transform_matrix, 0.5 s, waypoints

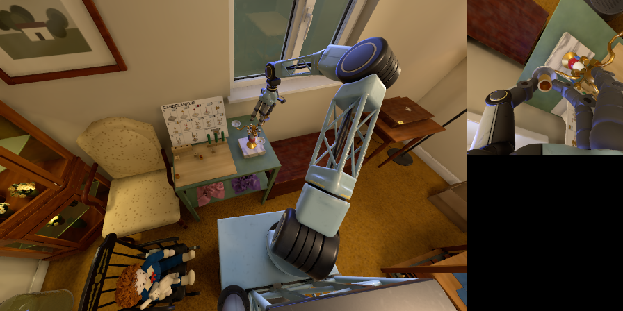R 814 -119 1031, -3 3 -100, -60 80 4, 20, tips 0 -23 175, 30 95 176, 0 20 177, -30 97 176. Base. Head -7 54. Camera 12 194 1741, 58 -7 -81, -13 -99 0
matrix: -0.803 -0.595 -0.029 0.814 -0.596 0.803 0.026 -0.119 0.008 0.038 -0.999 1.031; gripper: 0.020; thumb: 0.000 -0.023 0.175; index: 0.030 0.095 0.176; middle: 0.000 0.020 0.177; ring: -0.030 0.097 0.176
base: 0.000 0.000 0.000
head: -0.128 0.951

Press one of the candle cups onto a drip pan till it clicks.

matrix: -0.803 -0.595 -0.029 0.814 -0.596 0.803 0.026 -0.119 0.008 0.038 -0.999 1.013; gripper: 0.005; thumb: 0.000 -0.004 0.167; index: 0.030 0.094 0.176; middle: 0.000 -0.010 0.163; ring: -0.030 0.098 0.176
